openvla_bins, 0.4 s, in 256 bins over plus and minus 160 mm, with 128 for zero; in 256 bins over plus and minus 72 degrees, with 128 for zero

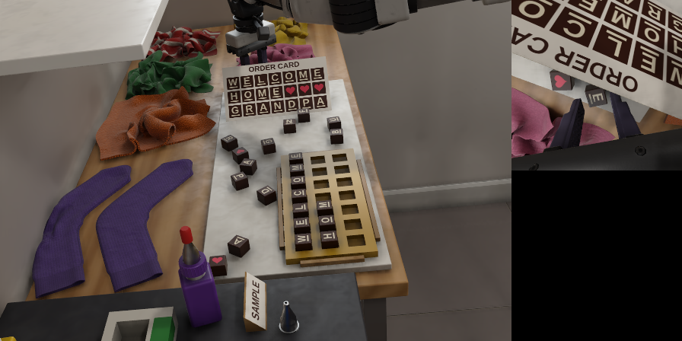R 1 -227 1498, 12 84 53, -81 40 -44, 34. Camera 671, -12 -83 -54

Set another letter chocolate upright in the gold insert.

130 138 135 128 128 128 80
